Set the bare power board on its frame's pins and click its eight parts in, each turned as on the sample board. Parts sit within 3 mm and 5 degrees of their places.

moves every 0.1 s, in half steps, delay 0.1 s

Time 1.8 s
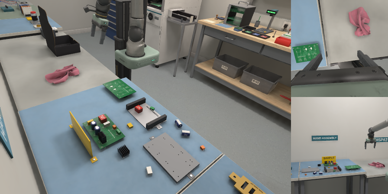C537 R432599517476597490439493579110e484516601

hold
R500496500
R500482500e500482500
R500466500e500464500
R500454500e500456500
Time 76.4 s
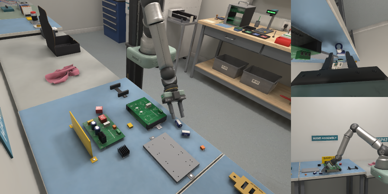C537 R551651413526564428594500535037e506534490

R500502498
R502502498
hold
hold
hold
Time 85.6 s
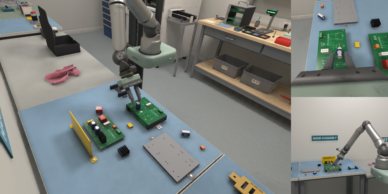C537 R500642427542577452425500434030e468526512

hold
R496474504
R488448509500506500500
R468454506502536502500
R450478501506566500500
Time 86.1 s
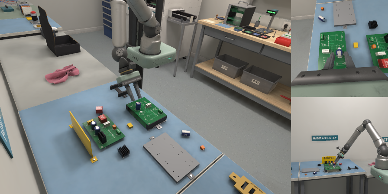C537 R499636428541577451423500436030e472521515

R446496499508572498500
R448506501508566498510e410538537
R442510497508574494500e399558530
R432510494506584492500
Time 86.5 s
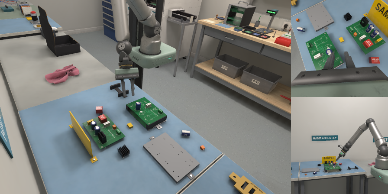C537 R488634428514580441402503480039e463522523

R431516492506588492500
R429520492507590490500
R430524494510592491500e508526456
R432526496512592493500e511534445
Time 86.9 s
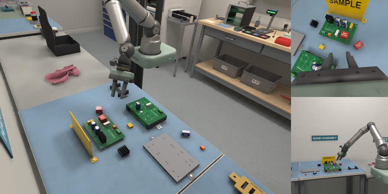C537 R473637427482583447411510545040e455530521

R434532494512592497500e516544435
R440536493514588503500e522554427
R454542497514568505500
R470540498510546505500
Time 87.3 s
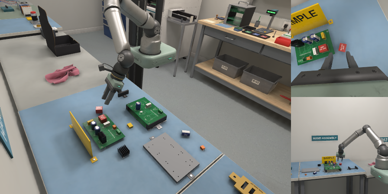C537 R460643426459587472454507589040e458539508

R484524499504524504500
hold
hold
R500500500500500500500
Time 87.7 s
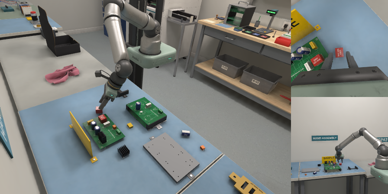C537 R454649425451587491483501598040e460546501

R498502500
R492512498
R488520497
R488522495
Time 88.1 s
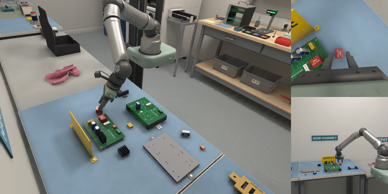C537 R453651425451587491483500599040e460547501

R490518497
R494514498
R498508500
R500502500
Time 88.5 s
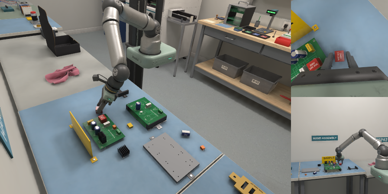C537 R451654424451587491483500599040e459549500

hold
R500500500502500500460
hold
hold
hold
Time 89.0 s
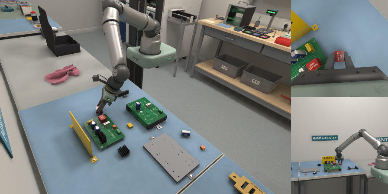C537 R451655424451587492483500599027e459550500

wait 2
R506474502496492500500
R516450503494478498500e492456536
R541444510490450497500e483438559
R565454514486424495500e482430575
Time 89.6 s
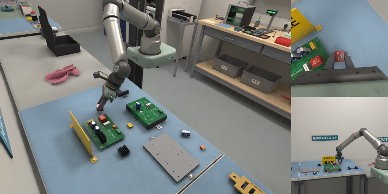C537 R452651424452587488478502598027e459545503

R581462520484412497500e486436575
R589472521486406503500e490452565
R593482523492404508500e493466550
R597486525497404512500
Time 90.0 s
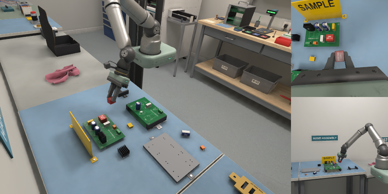C537 R469641429474584452423511562027e456531518

R599490523499404514500
R595496521501408516500
R583504519505418512500
R569508516508432508500
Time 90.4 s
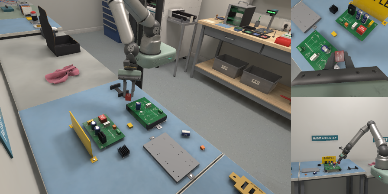C537 R488639434500582443400503504027e459525523

R559508511506442506500
R552506507506448504500e610468460
R541512510506456502500e574490464
R531524510506466500500e532508468
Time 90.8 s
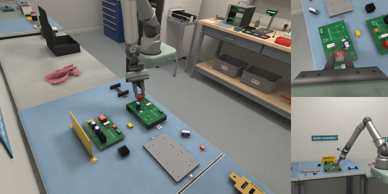C537 R504640437524585454413498450027e481516516

R518524505504480500500e507516478
R506512502502492500500
hold
hold
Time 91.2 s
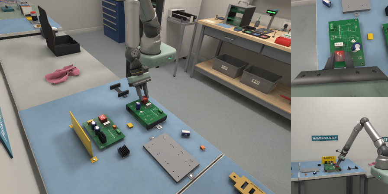C537 R509644438532587462423500436027e485518511

hold
R500500500
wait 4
R500502500
R500506500500498500500
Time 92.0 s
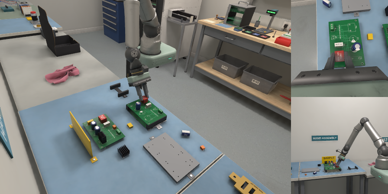C537 R509644438532587462423500436027e485518511

R498508500
R498508500
R500508500
R500506500
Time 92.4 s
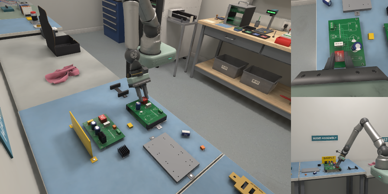C537 R509646438532587462424500435027e484519510

hold
hold
R500510498
R502516496
R502522496
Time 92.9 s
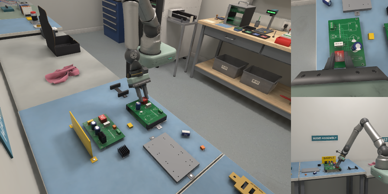C537 R509646438532587462424500435027e483519510

R504528494
R504530494
R504532494
hold
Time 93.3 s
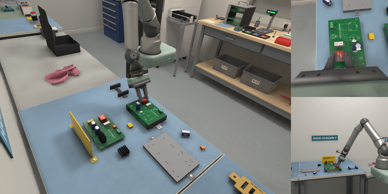C537 R509646438532586462424500435027e483520509

hold
R502516496
R500504498502502502510
R500502500502502502506
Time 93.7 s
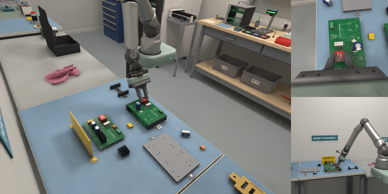C537 R509646438533586461424500435027e482520510

R500498500
R498486504
R494476506
R494472508
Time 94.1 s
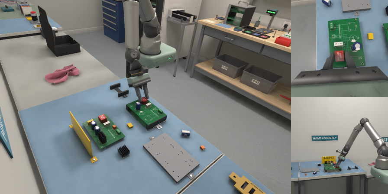C537 R508645439532587462423500436033e484519510

R494472506
R496482504
hold
hold
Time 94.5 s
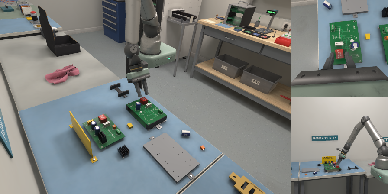C537 R507640440531587462423500436033e488515514

R500480500500496500500
R506464496500492498500
R536474468500478496500
R567496436500464492504
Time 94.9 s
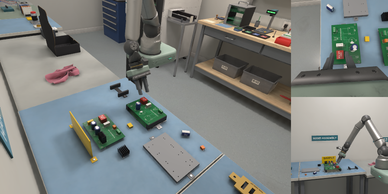C537 R508636440533587463425500434033e491512516

R580510422499458490500
R580514422497458490500
R580518422495458488500
R580522422493460486500
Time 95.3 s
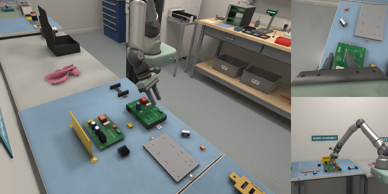C537 R526637422550583476452504412037e494522502

R578524424493462484500
R576526426491464484500e502600430
R572532428491466484500e509606437
R563536436491470484500
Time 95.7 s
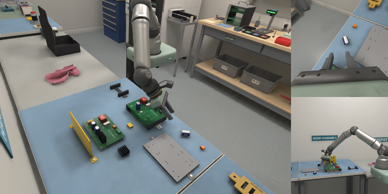C537 R541642407562577488476504403037e496542486

R548538453493478488500
R530536468494486492500
R513522483
R504508496
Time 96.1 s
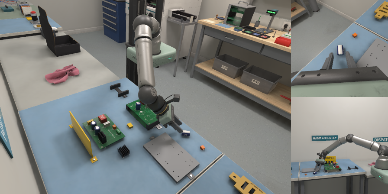C537 R552650397570571497495501400037e500563476

R500498500
hold
R500502500
R506512500498500500500
R512524499496500500500
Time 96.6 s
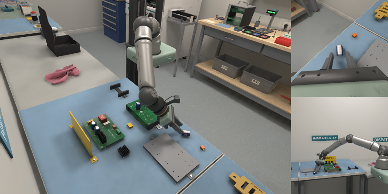C537 R552651396571571496495500400037e501564476

R516530499
R512526499
R508516498
R504508500
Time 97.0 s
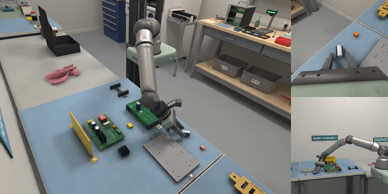C537 R555657396571571495495498400037e502567475

R502504500
hold
hold
R500500500500500500463
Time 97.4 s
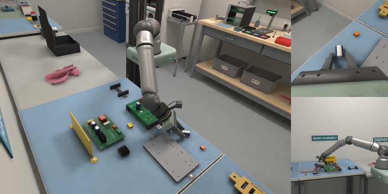C537 R556658396570571495495498400037e502568474

hold
hold
hold
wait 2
R494474502492496500500
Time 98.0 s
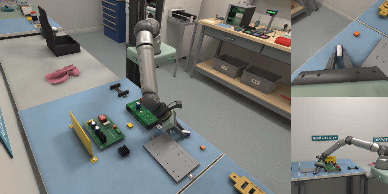C537 R556658396570571495495498400023e502568474

R486446507482488503500
R465438516458472508500
R447446523435456514500
R437456527425448518500
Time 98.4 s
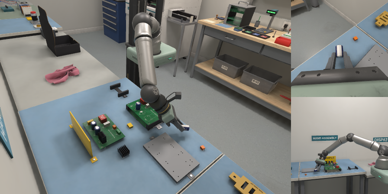C537 R552649398569572491506481402023e498558478

R440466529425446522500
R440474529427444528500e427458548
R438476529430444530500
R439480527430446532500
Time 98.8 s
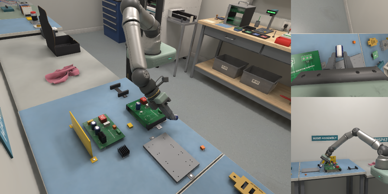C537 R539641404564573477548438437023e482545489

R439484527432446536500
R439486527434446540500
R439488527436446542500
R439492527436446544500
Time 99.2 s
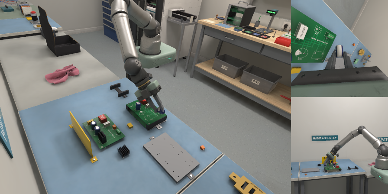C537 R527637409558574465576436491023e466540500

R439494527438446547500
R441502527443448549500
R447510525448452547500
R467524516469472528500
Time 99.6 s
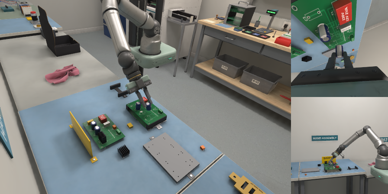C537 R512636416549572450582482554023e453540512

R488534505
R500526500500500502500
hold
hold
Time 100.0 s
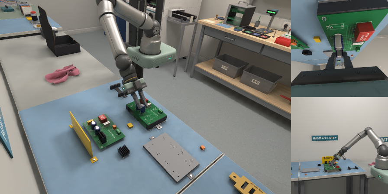C537 R508641418547570447576499565023e449544514

hold
hold
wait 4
R500504498500498500500
R502508498
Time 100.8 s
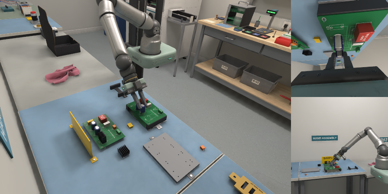C537 R508642418546571447576500565023e449544514

R502508498
R500508500
hold
hold
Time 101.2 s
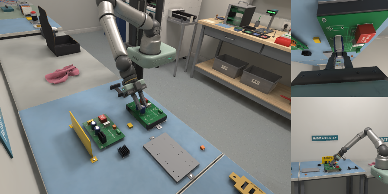C537 R508643418547571447575500566023e449545513

R500510500
R500514500
hold
R498514500
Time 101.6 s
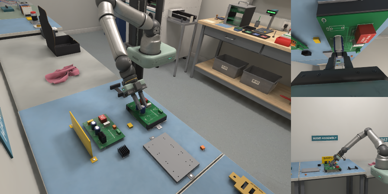C537 R508643418547570446575500566023e448546513

hold
hold
R500518498
R502522496
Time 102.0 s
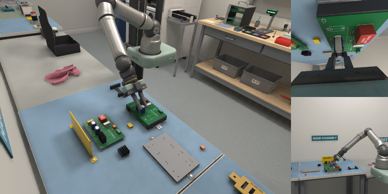C537 R508643418547570446575500566023e448546513

R504526496
R504532494
R504534496
R504532496
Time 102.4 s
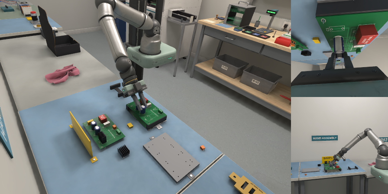C537 R508643417547569446575500566024e448547513

hold
R502532498
hold
hold
